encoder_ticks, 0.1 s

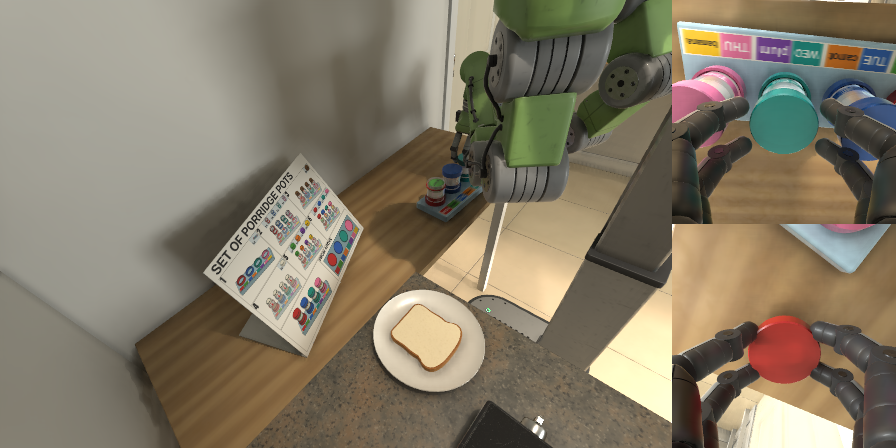R joints 27 -33 49 94 123 144 65, 339 -334 44, 0 0 -100, 86 51 0, 38, tips 19 -26 146, 18 28 146, -18 28 146, -18 -27 146. L joints -54 -11 61 65 117 152 80, 323 -136 108, 0 0 -100, 0 100 0, 54, tips 19 35 146, 18 -35 146, -18 -35 147, -18 35 147. Torso joints 777. Base. Camera -73 696 673, 61 -43 -67, -69 -71 -17
2361,1676,2610,3120,3448,3682,2792,38,19,-26,146,18,28,146,-18,28,146,-18,-27,146,1435,1919,2743,2783,3375,3777,2963,54,19,35,146,18,-35,146,-18,-35,147,-18,35,147,777,0,0,2048

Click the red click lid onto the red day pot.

2290,1697,2645,3086,3409,3731,2794,23,18,0,135,18,-10,129,-18,-9,130,-18,11,129,1453,1870,2841,2753,3325,3834,2896,67,19,44,146,18,-44,146,-18,-44,147,-18,44,147,776,0,0,2048
